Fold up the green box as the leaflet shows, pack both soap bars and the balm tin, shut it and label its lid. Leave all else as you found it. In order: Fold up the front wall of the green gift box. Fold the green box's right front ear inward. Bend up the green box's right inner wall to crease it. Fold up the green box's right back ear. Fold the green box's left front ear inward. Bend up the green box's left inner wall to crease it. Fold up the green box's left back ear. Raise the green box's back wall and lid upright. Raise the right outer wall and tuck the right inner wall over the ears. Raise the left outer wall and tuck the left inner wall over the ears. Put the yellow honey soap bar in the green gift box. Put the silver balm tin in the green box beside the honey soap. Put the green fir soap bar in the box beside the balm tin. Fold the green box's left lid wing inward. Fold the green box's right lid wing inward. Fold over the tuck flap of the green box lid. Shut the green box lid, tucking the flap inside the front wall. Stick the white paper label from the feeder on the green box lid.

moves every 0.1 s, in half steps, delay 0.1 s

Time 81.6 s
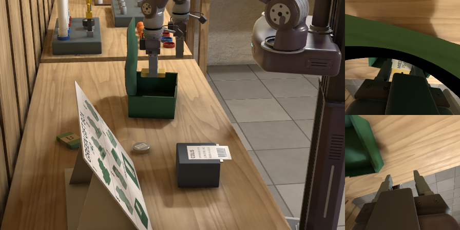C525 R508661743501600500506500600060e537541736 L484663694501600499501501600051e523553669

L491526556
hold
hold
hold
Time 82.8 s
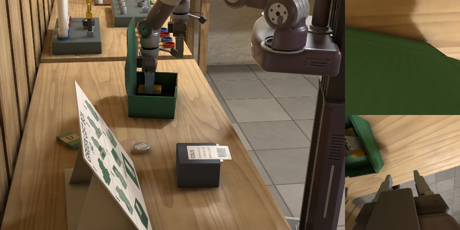C525 R508661743501600500506500600060e538541736 L482688708501600499505500600051e519581679

L503514497
hold
L502498499
L502494499
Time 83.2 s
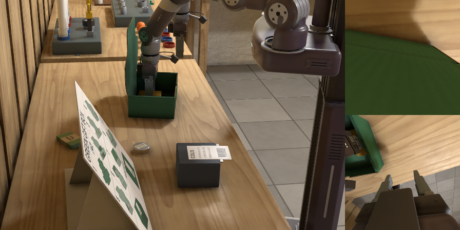C525 R508661743501600500506500600060e537541736 L482691708500600500506500600061e519582679

L502480499
L502462499
L502428499
L503402497
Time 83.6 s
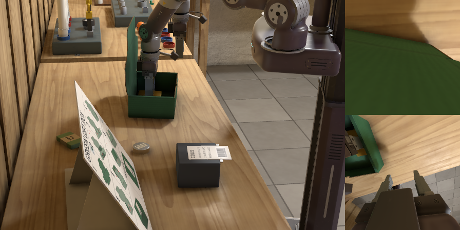C525 R508661743501600500506500600060e537541736 L482685708500600500506500600061e520574678

L503404497
L502422490499500498503
L505446452499506498500
L509470410499512498503
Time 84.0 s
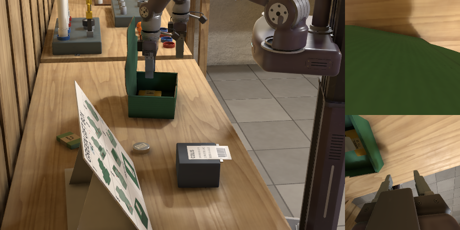C525 R508661743501600500506500600060e537541736 L482667707500600500507500600064e523559674

R500498497501500502500 L512486385499516498500
L514494375500518500503
L515498372500518500500
L513498373499516498503
